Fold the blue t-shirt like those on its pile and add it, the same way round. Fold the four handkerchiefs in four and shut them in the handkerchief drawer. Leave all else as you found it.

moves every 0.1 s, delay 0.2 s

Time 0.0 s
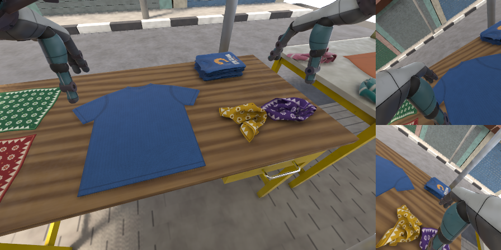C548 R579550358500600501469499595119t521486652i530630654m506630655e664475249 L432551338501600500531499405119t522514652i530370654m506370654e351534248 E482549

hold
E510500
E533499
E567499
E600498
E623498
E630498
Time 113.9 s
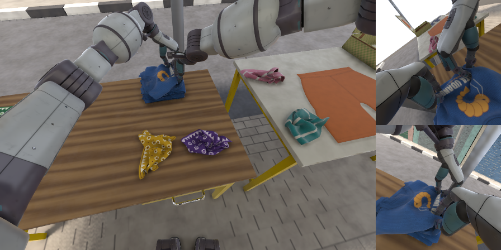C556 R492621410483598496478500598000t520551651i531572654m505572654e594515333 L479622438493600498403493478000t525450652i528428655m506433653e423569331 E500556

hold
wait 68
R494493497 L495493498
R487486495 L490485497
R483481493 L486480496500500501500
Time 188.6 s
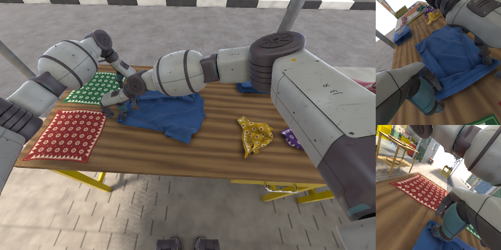C556 R417639363475597500403475504030t521533653i530583655m506583655e559554339 L422641407476597500403476504030t521467653i530417655m506417655e382580306 E500556

R493501500 L492501500
R493502500 L493501500
R493502500 L493501500
R493501500 L492501500
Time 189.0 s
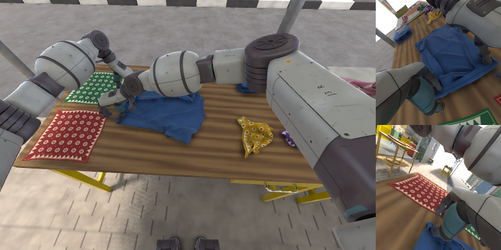C556 R414639363475597500403475504030t521533653i530583655m506583655e556555338 L419641407476597499403476504030t521467653i530417655m506417655e381580306 E500556

R492501500 L492501500
R493501501 L492501501
R493501501 L493502500
R493500501 L493502500
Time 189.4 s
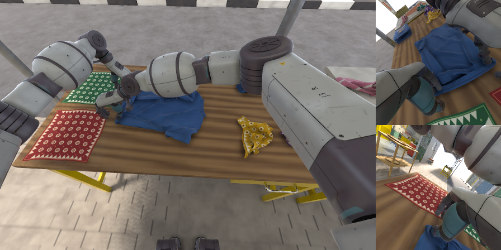C556 R411640363475597500403476504030t521533653i530583655m506583655e553557338 L415642408476597500403476504030t521467653i530417655m506417655e380580305 E500556

R492500499 L493501500
R492501500 L492501501
R493501500 L492501500
R493501501500501499500 L492501500
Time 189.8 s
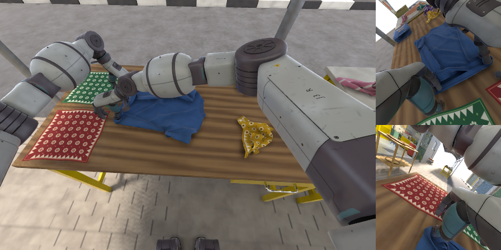C556 R408640363475597500403476504030t521533653i530583655m506583655e550558338 L412642408476597499403476504030t521467653i530417655m506417655e380579305 E500556

R493501500 L492501500
R492501500500500500500 L492501501
R493501500 L492502500
R494501501 L494501500
